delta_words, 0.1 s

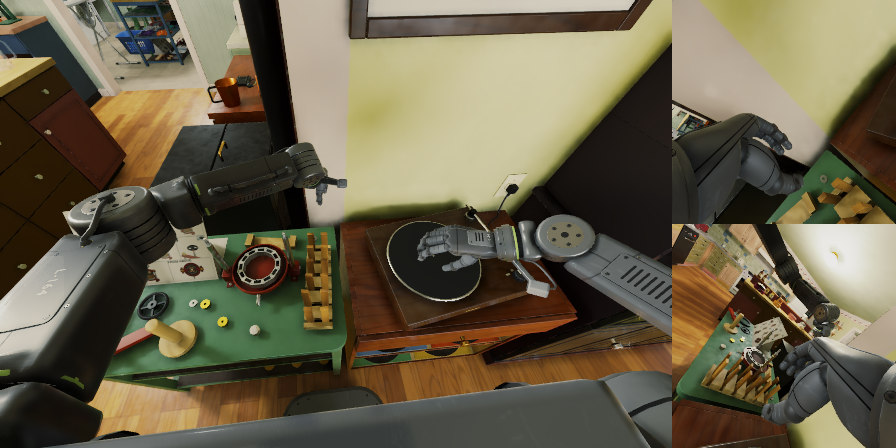R 206 447 253, -38 92 10, -89 -39 25, 49, tips 12 8 104, 17 69 105, 3 70 105, -11 70 102, -23 72 92. L -41 480 482, 0 100 0, -11 0 -99, 33, tips 13 -15 105, 20 -60 106, 5 -62 105, -8 -34 56, -18 -32 50. Base. Head -6 52. Camera 788, 0 78 62, 100 0 0

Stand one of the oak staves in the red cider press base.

R right 0 close 1t500500500i500500500r500500500l500500500 L down 26 near 1 ccw 1 close 6t500495500i500502500m500504500r500500500l500500500 B500500500
